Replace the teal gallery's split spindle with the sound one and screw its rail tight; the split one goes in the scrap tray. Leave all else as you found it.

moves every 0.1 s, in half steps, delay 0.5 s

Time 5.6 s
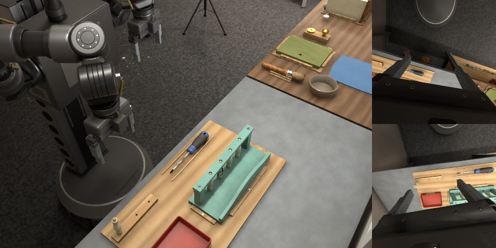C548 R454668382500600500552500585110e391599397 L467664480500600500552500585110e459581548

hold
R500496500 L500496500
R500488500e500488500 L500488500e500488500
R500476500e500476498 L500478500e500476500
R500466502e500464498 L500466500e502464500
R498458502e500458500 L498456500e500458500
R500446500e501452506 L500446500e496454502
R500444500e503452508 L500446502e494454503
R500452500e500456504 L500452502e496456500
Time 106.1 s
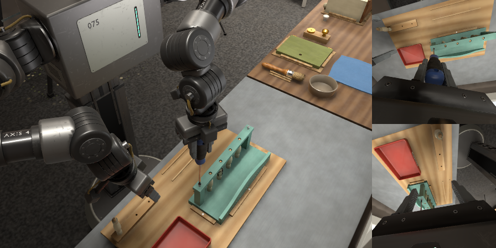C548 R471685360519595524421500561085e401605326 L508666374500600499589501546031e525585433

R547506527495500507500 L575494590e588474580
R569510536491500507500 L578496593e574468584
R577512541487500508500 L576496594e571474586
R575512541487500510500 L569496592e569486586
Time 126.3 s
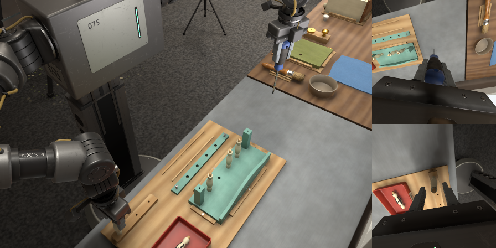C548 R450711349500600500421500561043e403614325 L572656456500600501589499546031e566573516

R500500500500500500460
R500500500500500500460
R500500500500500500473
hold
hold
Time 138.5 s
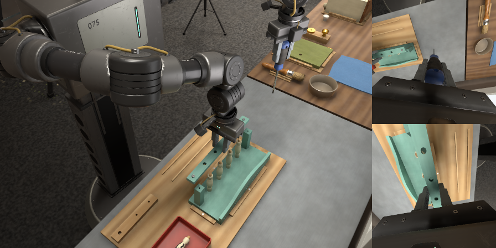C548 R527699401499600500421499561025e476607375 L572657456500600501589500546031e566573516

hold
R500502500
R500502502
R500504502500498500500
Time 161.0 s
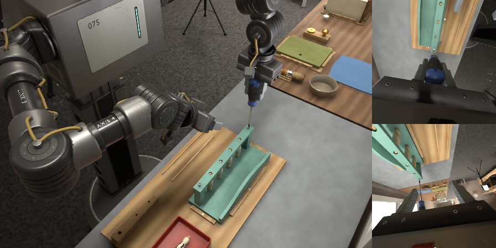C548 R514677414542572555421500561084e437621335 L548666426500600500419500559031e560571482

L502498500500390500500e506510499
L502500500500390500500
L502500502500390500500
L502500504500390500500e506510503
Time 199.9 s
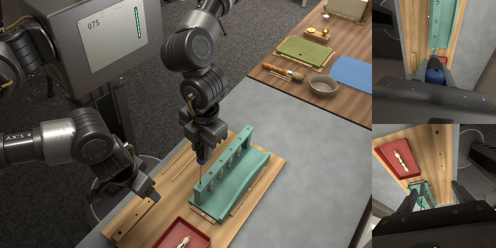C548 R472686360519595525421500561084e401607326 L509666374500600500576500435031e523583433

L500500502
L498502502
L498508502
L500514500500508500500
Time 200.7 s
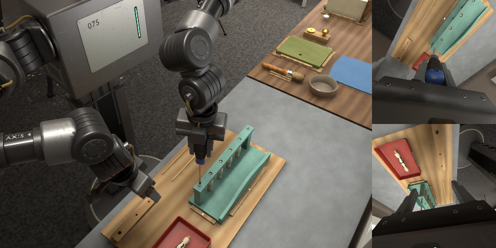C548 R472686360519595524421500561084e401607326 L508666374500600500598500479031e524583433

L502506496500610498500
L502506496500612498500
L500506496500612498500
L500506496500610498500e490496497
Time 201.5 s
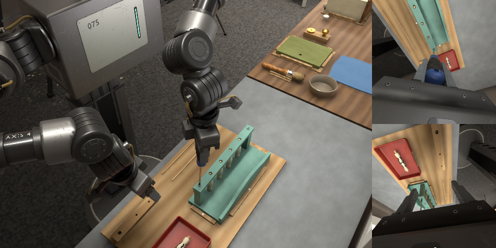C548 R471685360519595524421500561084e401607326 L509668373500600500505500400031e518577434

L498506498498614500500e502502500
L498506498498610500500e502502500
L496506497500610500500e500500502
L496506498500612500500e500502500
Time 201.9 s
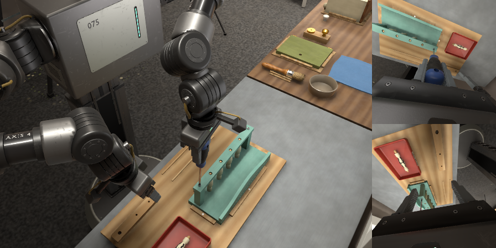C548 R471686360519595524421500561084e401607326 L508668373500600501433501426031e517577433

L496506498500612500500e504504500
L498506502498612502500e508502501
L498506504498612502500e506500501
L498506502500612502500e504500502
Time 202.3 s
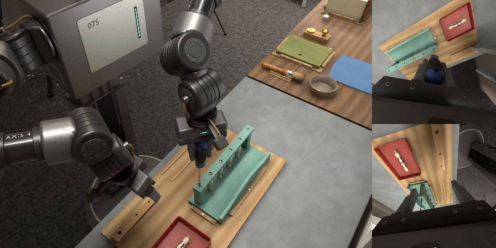C548 R471686360519595524421500561084e401607326 L508668373500600500401500487031e517577434

L496506502500612500500e504504500
L498506502500612500500e504504500
L498506504500612500500
L502506504500604502500e494490503
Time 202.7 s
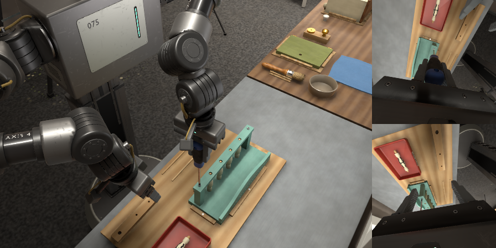C548 R471686360519595524421500561084e401607326 L507668373500600500429500570031e517576434

L502504502500566502500
hold
L498504498502506500500
hold
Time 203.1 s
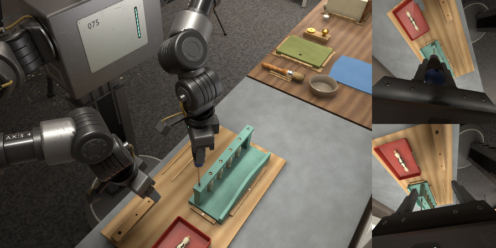C548 R471686360519595524421500561084e401607326 L507668374501600500501500600031e517575435

hold
L500496500
L498490500500494500500
L498488498500456500500
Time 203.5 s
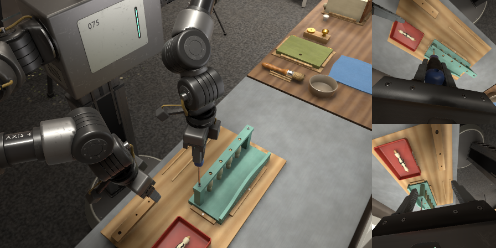C548 R472686360519595524421500561084e401607326 L507668374500600500530500595031e516574435

L498494498500414500500
L500498498500394500500
L500500500498390500500
L502500500498392500500
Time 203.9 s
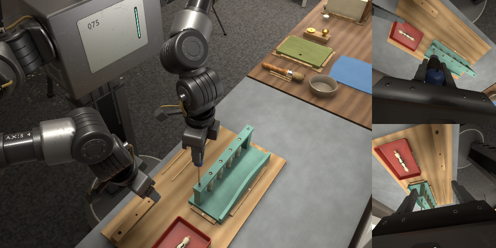C548 R472686360519595524421500561084e401607326 L507667374500600500530500595031e515574435

L504500498500392500500
L502500498500390500500
L502500498500392500500
L504500498500390500500e503510496
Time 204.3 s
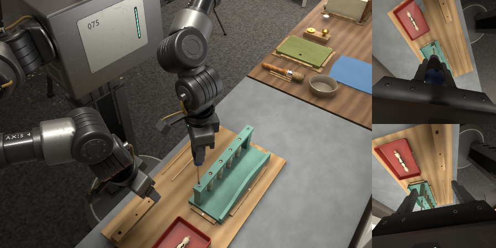C548 R471686360519595524421500561084e401607326 L507666373500600500470500595031e517577434

L502500500500392500500e498500498
L504498502500390500500e500498500
L502498500500390500500e502502502
L504498500500390500500e502500502
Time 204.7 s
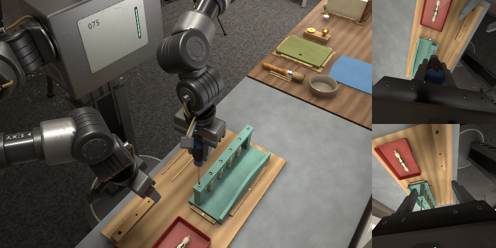C548 R472686360519595524421500561084e401607326 L507666373500600500411500545031e521582433

L502500502500392500500e500496502
L502500504500390500500e502496504
L502500504500388500500e506502503
L502498504500392500500e506502503
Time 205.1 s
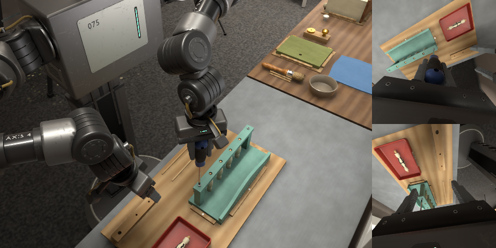C548 R472686360519595524421500561084e401607326 L508666372500600500409500458031e522584432

L500498504500392500500e502496504
L501500506500390500500e502496504
L498500504500390500500e504498503
L500498504500390502500e504500502
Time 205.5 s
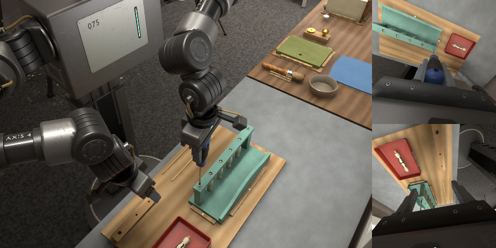C548 R472686360519595525421500561084e401607326 L508666373500600500458500409031e522583433

L500498504500390502500e502500500
L497500504500390500500e502500502
L496500502500398500500e498496500
L496500502500434500500
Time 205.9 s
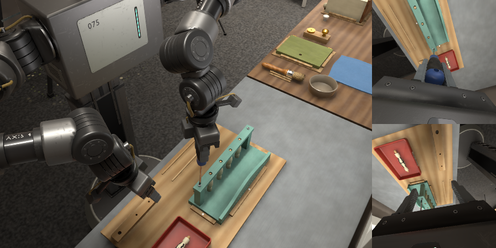C548 R472686360519595525421500561084e401607326 L509666373500600500545500411031e523583433

hold
L500498500500496500500
hold
hold
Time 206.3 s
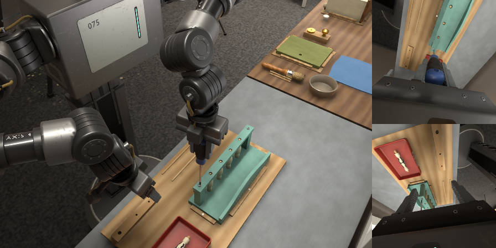C548 R472686360519595524421500561084e401607326 L508666374500600500592500460031e524583433

L500502502500500500500
L500504502
L500508500
L500512500500506500500
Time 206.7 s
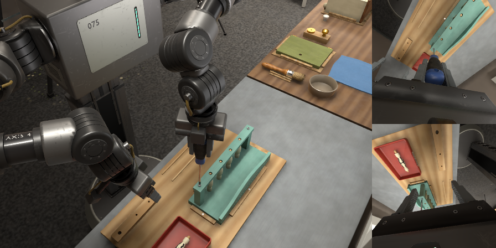C548 R472686360519595524421500561084e401607326 L508666374500600500598500479031e523583433

L500510500500544500500e494490503
L504506500500586500500e486478504
L502506500500608498500
L504506498500610498500
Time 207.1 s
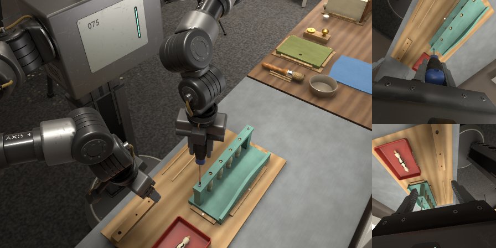C548 R472686360519595524421500561084e401607326 L508667374500600500598500479031e524584433

L501506494502610498500
L502506496500610498500
L501506494500612498500e484490500
L499506494500612498500e496502498
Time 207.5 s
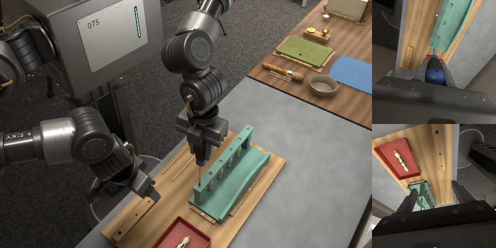C548 R471685360519595524421500561084e401607326 L508668374499600500581500442031e523581434

L500506496498610498500e498504496
L502506496498610500500e502504500
L500506496498612500500e502504498
L500506496498610500500e500502498
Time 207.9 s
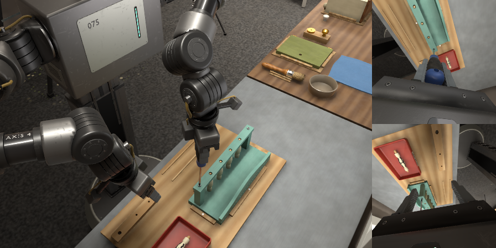C548 R471686360519595524421500561084e401607326 L509668373499600500515500401031e519577434

L498506496498612500500e500502498
L498506496498612500500e500504498
L494506499498610498500e502504498
L496506498498612500500e504502500
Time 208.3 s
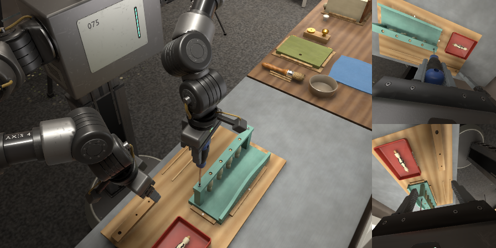C548 R471685360519595524421500561084e401607326 L508668373500600501432500426031e517577434

L496506500498612500500e502500500
L498506500498610502500e504500502
L498506498500612502500e504502502
L498506500500612502500e506502501
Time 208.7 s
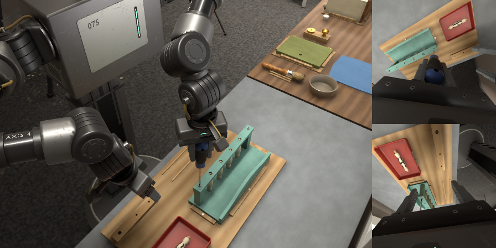C548 R471686360519595524421500561084e401607326 L508668372500600501401500487031e517577433

L497506504498612500500e506500501
L497506504498612500500e506498503
L500506502500612502500e506502501
L500506504500604502500
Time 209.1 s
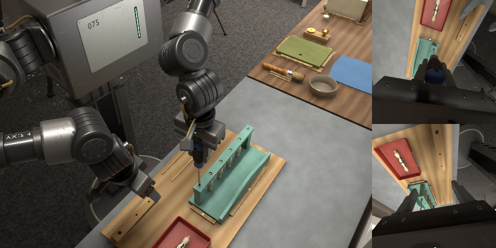C548 R472685360519595524421500561084e401607326 L507668373500600501428500570031e516577433

L500506502500566502500
L498506502500528500500
hold
hold
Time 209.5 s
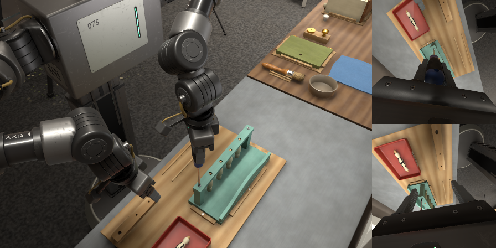C548 R471685360519595524421500561084e401607326 L507668373501600500491500600031e517576434

L502506498
L506506497
L510506497
L512506497
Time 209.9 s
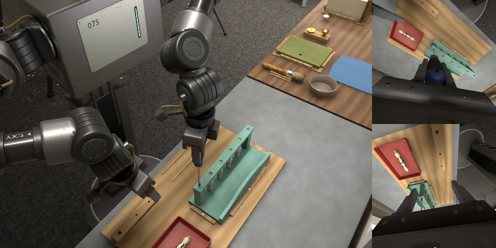C548 R471686360519595524421500561084e401607326 L507668374501600499530500595031e517575435

hold
hold
L500506500
L498506500
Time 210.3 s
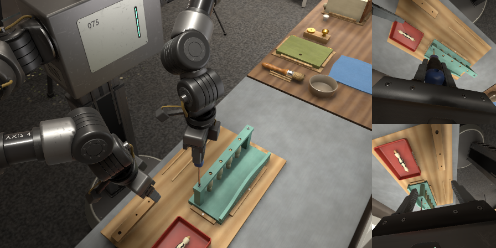C548 R471685360519595524421500561084e401607326 L507668373499600500531500595031e517575435

hold
hold
hold
L500496500
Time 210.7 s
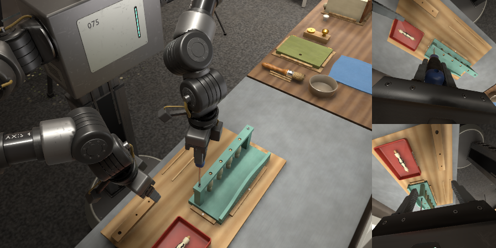C548 R471685360519595524421500561084e401607326 L508668373499600500530500595031e517575435

L500488500500492500500
L500486500500456500500
L498492502500414500500
L498498502500394500500
L500500500500390500500
L500500500500390500500
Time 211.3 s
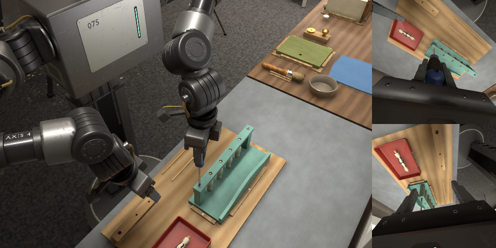C548 R472686360519595524421500561084e401607326 L508668373500600500530500595031e517575435

L500500500500390500500
L500500500500390500500
L500500500500390500500e510518497
L498500502500390500500e504508500
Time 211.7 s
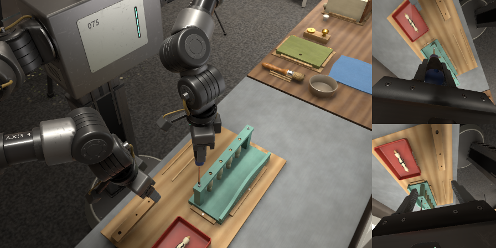C548 R471685360519595524421500561084e401607326 L508666373500600500480500598031e519577434

L500498500500390500500e500502500
L500500500500390500500e500500500
L500500500500390500500e500496502
L500500500500390500500e498496502
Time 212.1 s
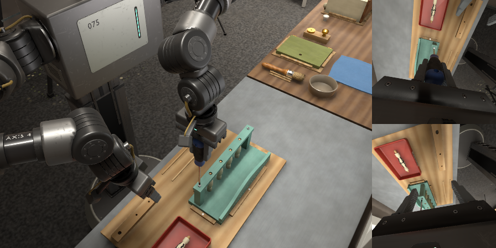C548 R472686360519595524421500561084e401607326 L508666373500600500410500544031e522583433

L500498500500390500500e500500502
L500498500500388500500e500502500
L500500500500398500500e502502502
L500500502500434500500
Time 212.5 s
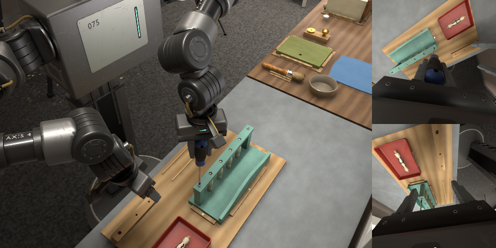C548 R472685360519595524421500561084e401607326 L508666373500600500406500465031e522583433

hold
hold
L500500500500500500500
hold
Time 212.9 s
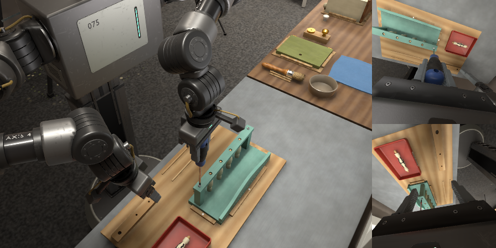C548 R472686360519595524421500561084e401607326 L508666373500600500460500408031e522583433

L498500500
L496504502
L498512502
L500518500500506500500
L500512500500536500500
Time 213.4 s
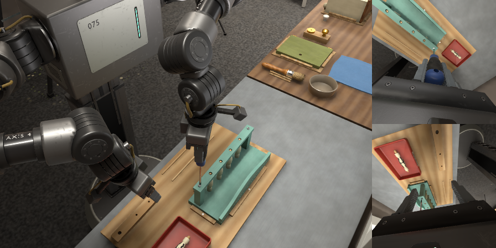C548 R472686360519595524421500561084e401607326 L508666373500600500479500402031e523584433

L500508500500572500500
L500510500500590500500e491478507
L500510500500592500500
L500510500500594500500
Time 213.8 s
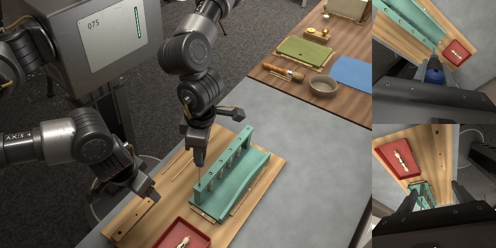C548 R472686360519595524421500561084e401607326 L507668373500600500479500402032e523585432

L502510500500596500500
L502508500500596500500
L502508500500588500500e494494501
L502510500500558500500e498502498
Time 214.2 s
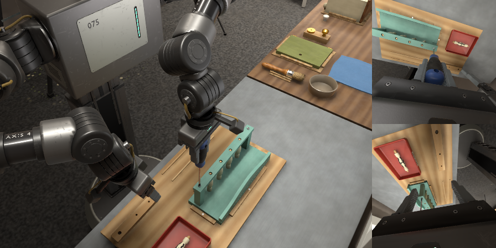C548 R471685360519595524421500561084e401607326 L507668373500600500435500424031e521582433

Le502504498
hold
hold
L498510500500534498500
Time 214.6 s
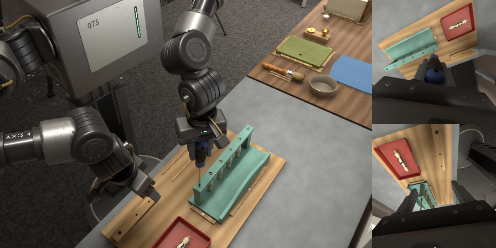C548 R471686360519595524421500561084e401607326 L508668374500600500402500482031e519578434

L498510498500560498500e498504498
L502510500500548500500e504508498
L500510500500522500500e506508497
Le502504498
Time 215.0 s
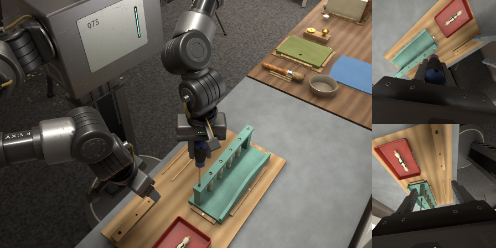C548 R471685360519595524421500561084e401607326 L508668374499600500400499498031e519577434

hold
L502508500500502502500
L502504500500490502500
L498498496502480500500
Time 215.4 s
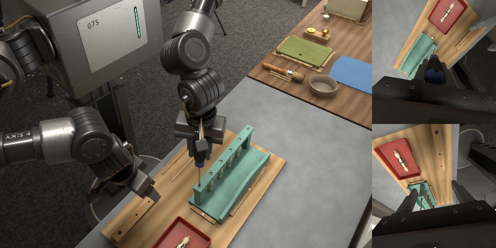C548 R471685360519595524421500561084e401607326 L508668374500600500403500524031e518577434

L498490498502482500500
L498480500
L501466508496494502500
L504462514497484504500
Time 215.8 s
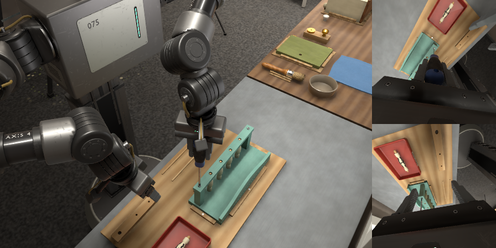C548 R471686360519595524421500561084e401607326 L508668374500600500403500523031e519577434

L505478528491456509500
R502500502500500500470 L508498537488430516500
R509496509502500498500 L513510545486420522500
R519490522503500496500 L511512545489418523500
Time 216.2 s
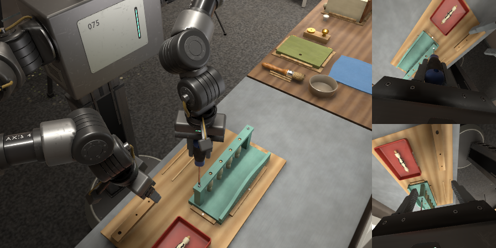C548 R472686360519595525421500561084e401607326 L507666373500600500401500515031e518577434

R531484539509500493500 L510512547491416527500e592534560
R541478554513500490500 L504510548493416529500
R548472561515498488500 L506510548496418533500
R550472563515498488500 L510512547498420536500
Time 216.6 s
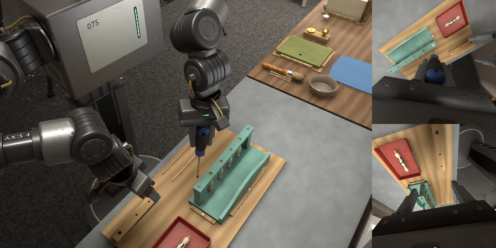C548 R472685361519595525421500561075e401607326 L509663380492599490405489471031e536577445

R552472562515500488500 L512514547501420540500
R552472564515500488500e535502506 L510512547503420542500e563550575
R550472563515500488500 L508512547503424544500e553546576
R550470563517500488500 L506510548505426546500
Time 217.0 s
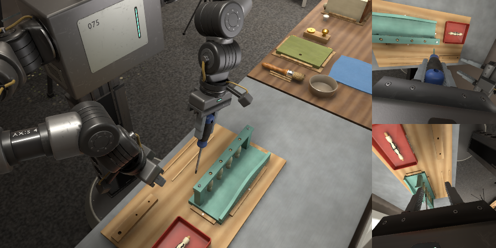C548 R479682369524592531421500561054e404607326 L510665389484596477436472428031e551582455

R550470565517500488500 L506510548508428549500
R550470563515500488500 L508510547510430551500
R549472559515500488500 L509510545512434553500
R547472557515500488500 L511510541514440553500
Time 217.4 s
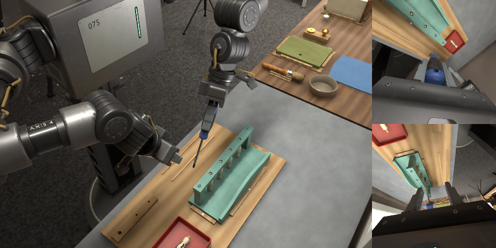C548 R491675384532585542420500561054e413608327 L513668400472589463503462407031e568596474

R535478544511500491500 L506506534511454541500
R521486528507500493500 L501502522507470525500
R508494513 L499502510504486514500
R500498502
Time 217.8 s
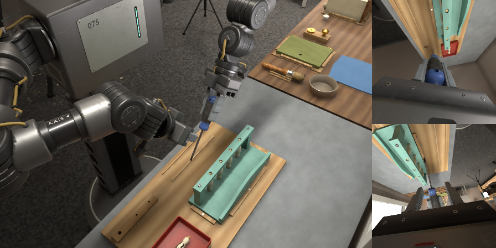C548 R501669397539577551420500561054e421611329 L514670410463580452560480422031e577608492

hold
hold
R505506505
R510516513e517504508
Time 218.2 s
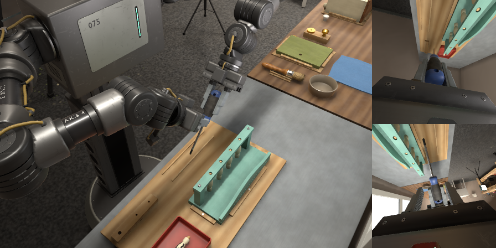C548 R507666405542572555420500560054e426614330 L515671415459574446579500439031e579614503

R519528524502500502500e529512511
R526536529
R526540531
R521536528
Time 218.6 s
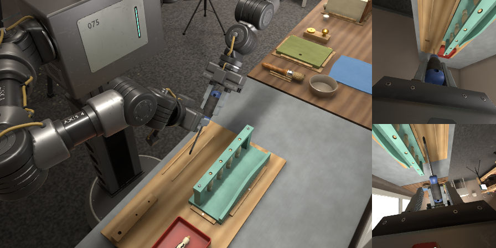C548 R507666404543572555420500561054e426614330 L515671415459574447579500439031e579614503

R515526522
R508516515
R503508508
hold
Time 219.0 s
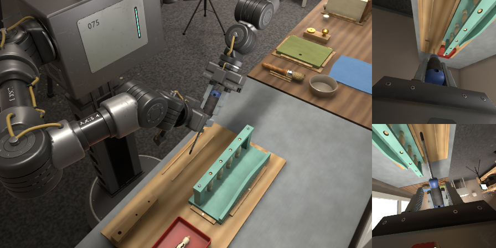C548 R512673410542571556420499560054e433618333 L515671415459574447579500439031e579614503

hold
R500500500500500500460
R500500500500500500460
R500500500500500500460
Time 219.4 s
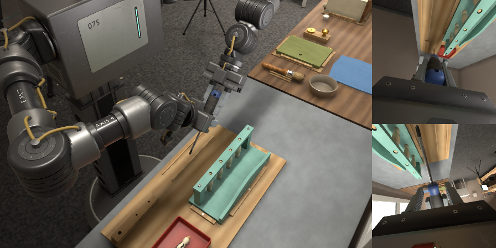C548 R514677414542571556420499560054e437621335 L515671415459574447579500439031e579614503

R500500500500500500460
R500500500500500500465
hold
hold
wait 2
